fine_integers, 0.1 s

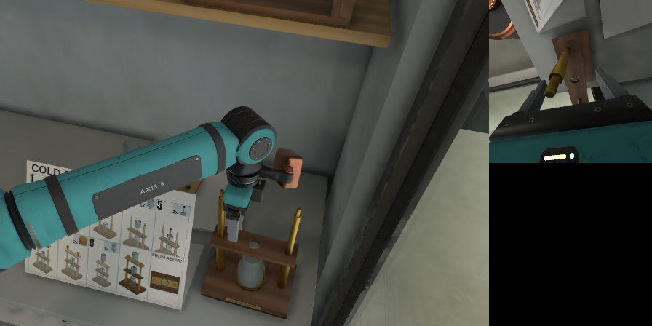R 591 -427 1034, -5 0 -100, 100 5 -5, 92. Camera 96 -566 1691, 70 19 -69, 31 -95 5
59127,-42651,103426,-21338,-22514,598,9228

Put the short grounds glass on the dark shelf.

59700,-38317,108477,-21020,-22970,414,9228
